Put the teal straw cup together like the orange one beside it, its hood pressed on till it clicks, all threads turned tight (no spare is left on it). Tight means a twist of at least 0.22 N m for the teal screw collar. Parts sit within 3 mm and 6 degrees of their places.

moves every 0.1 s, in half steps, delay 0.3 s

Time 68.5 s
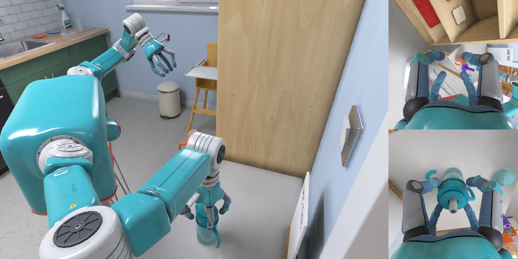C534 R499636354500600500475500597067t500460623i539500623m500541623r460500623e459576294 L466589495558577473580440500046t500529623i530500623m500470623r471500623e405587562

R500498500499398498500
R500498500500398500500e501496502
R500498500500398500500
R497496500500398500500
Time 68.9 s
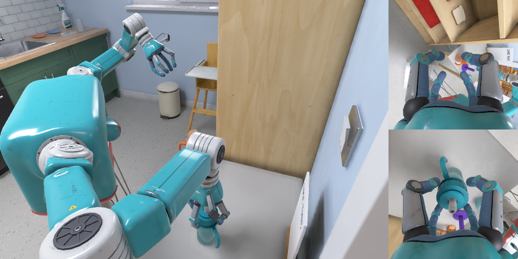C534 R499636354500600500415500553067t500460623i540500623m500541623r460500623e459576294 L466589495558577473580440500046t500529623i530500623m500470623r471500623e405587562

R497498500500400500500
R499498498499400498500
R500498500499404498500
R498498501500440500500
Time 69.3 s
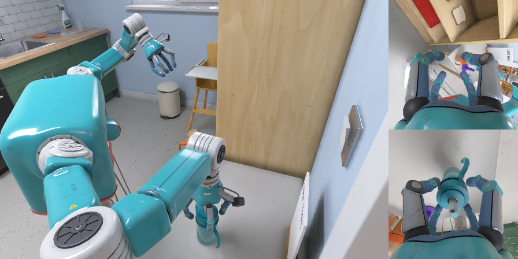C534 R499636354500600500402500478067t500460623i540500623m500541623r460500623e459576294 L466589495558577473580440500046t500529623i530500623m500470623r471500623e404587562

R499498498500478500500
R499498498
hold
Rt500504500i496500500m500496500r504500500
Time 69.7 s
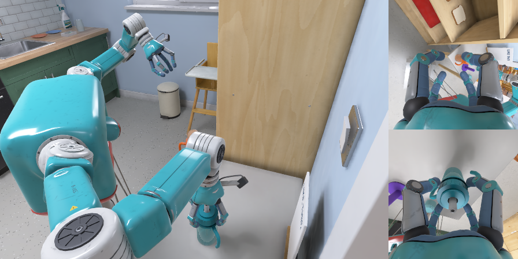C534 R499636354500600500434500425067t500460623i540500623m500541623r460500623e459576294 L466589495558577473580440500046t500529623i530500623m500470623r471500623e404587562

Rt500505500i495500500m500495500r505500500
Rt500505500
Rt500505500i495500500m500495500r505500500
Rt500505500i495500500m500495500r505500500
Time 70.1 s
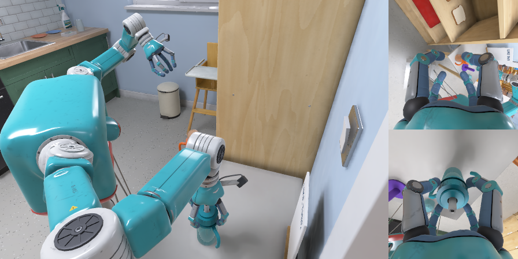C534 R499636354500600500435500424064t500462623i538500623m500539623r461500623e459576294 L466589495558577473580440500046t500529623i530500623m500470623r471500623e404587562

Rt500500501i495500500m500495500r505500500
Rt500501500i499500500m500499500r501500500
Rt500516495i479500493m500479493r521500493
Rt500530486i462500480m500462480r538500480
